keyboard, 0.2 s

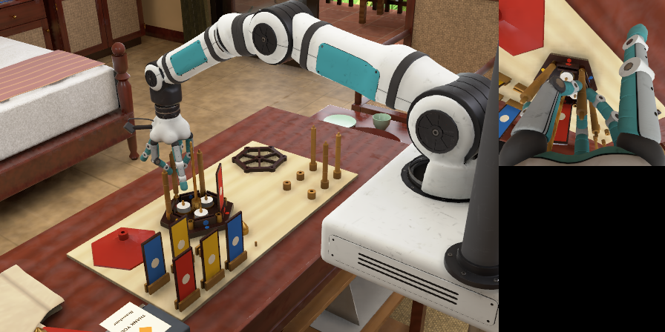R -219 742 1339, 0 100 0, 79 0 62, 7, tips 0 -13 145, 97 -32 142, 7 9 146, -6 9 146, -96 -31 142. Base. Camera 875, -2 49 87, 100 4 0

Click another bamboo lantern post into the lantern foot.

> f2 x4
